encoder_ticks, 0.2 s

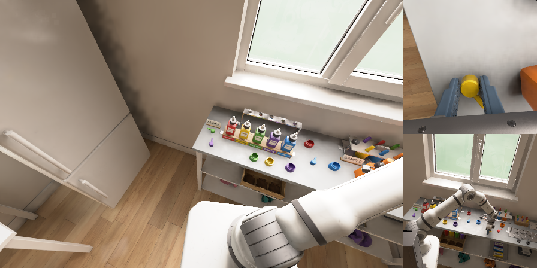R joints 64 54 88 0 39 -134, 324 -545 14, 0 0 -100, 94 -35 0, 27. Torso joints 526. Base. Camera -2 159 750, 61 7 -79, 12 -99 0
2778,2659,3044,2049,2491,524,27,526,0,0,2048

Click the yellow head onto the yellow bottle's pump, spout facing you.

2778,2659,3044,2049,2491,524,0,526,0,0,2048
